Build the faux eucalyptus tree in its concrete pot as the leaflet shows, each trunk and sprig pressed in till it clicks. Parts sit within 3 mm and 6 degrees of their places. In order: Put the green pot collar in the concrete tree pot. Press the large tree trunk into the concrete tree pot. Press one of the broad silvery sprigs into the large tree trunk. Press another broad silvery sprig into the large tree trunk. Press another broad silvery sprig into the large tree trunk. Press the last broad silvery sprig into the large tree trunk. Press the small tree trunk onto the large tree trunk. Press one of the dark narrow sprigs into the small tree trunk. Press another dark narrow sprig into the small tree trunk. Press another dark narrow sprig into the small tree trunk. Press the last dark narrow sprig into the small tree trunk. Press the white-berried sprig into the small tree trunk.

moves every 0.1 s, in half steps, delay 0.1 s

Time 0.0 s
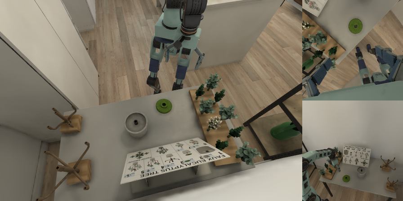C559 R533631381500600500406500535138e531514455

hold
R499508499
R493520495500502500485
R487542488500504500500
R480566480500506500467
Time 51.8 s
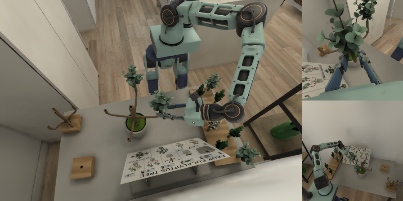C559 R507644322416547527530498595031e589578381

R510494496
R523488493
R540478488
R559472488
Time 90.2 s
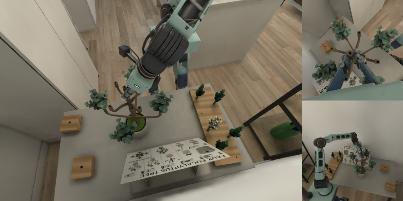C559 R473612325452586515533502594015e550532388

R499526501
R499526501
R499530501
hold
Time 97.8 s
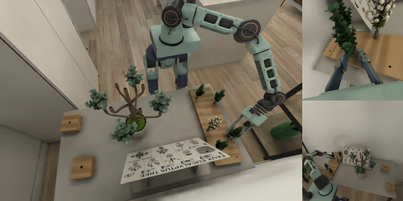C559 R605696309437560451438500579025e608606406

hold
hold
hold
hold
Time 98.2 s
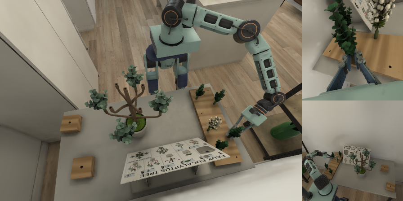C559 R605696309437560451438500579012e608606406

hold
R500486500
R500472500
R497452500501502499500
R489436497499504499500
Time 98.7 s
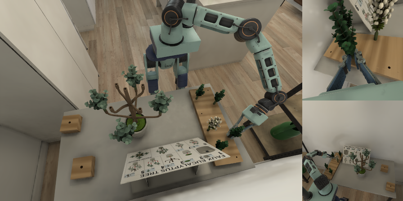C559 R604690309437561451438500579012e609601407

R472420493500508500500
R457410488501512501500
R444410483500516500500
R436412482499518501500
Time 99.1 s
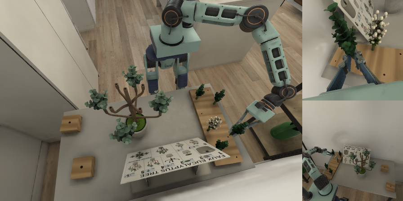C559 R597674307435561455443501582012e608586406

R433416482500518503500
R430420482501518501500
R426424483500518500500
R422424484500518500500
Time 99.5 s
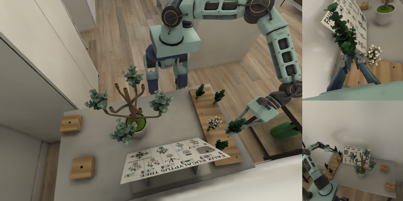C559 R583656303429561464455501589012e603575402

R420426485500518503500
R419430487500518503500
R417432488500518500500
R413434489500518500500
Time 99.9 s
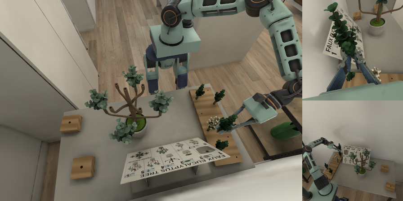C559 R562638300425561475469501595012e597565398

R410438492501518501500e473476479
R410440492501518501500e471476480
R410442495499518501500
R407446497499518501500
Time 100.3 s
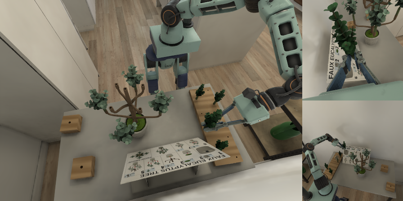C559 R543625298422561486482500598012e590559393

R405450499500516500500
R402450501501516501500
R401454506501518501500
R402460507500518500500
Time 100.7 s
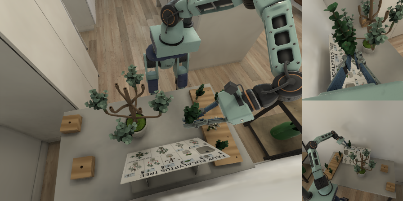C559 R521614299421561496495500600012e581554387

R399462510499516501500
R397464511499516501500
R399468515500516500500
R397472517500516500500
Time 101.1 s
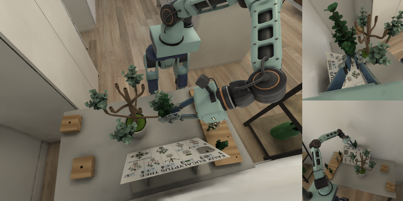C559 R502607301421561505506500600012e572550382

R395476521500516500500
R397478522500516500500
R395482526500518500500
R399488528499516501500
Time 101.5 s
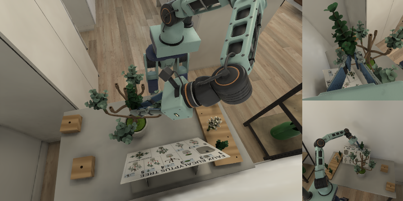C559 R476602306423561517521500598012e561549376

R413494526500514503500
R429498526501512501500
R451502517500508500500
R471504510
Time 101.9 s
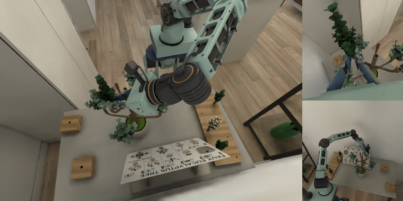C559 R460601312424561524530500595012e554549372

R488504505
hold
hold
hold
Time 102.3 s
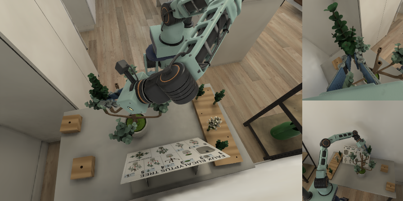C559 R459602312424561524530500595012e553549372

R504504499
R506510498
R504514499
R501514499
R500510500
